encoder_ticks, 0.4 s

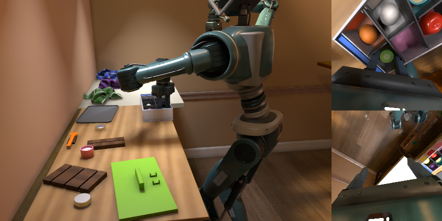R joints -1 121 29 125 -49 92 -136, 296 -293 1160, 0 0 -100, 0 100 0, 110. L joints 73 40 -86 123 -105 91 73, 350 120 897, 0 0 -100, -16 -99 0, 40. Torso joints 400. Base. Camera -413 1197 1332, 54 -78 -32, -82 -57 -2
2038,3423,2380,3467,1488,3099,501,110,2882,2508,1066,3446,859,3080,2876,40,400,0,0,2048

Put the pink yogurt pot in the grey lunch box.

2038,3422,2380,3467,1488,3099,501,110,2900,2509,1082,3455,885,3097,2881,55,401,0,0,2048
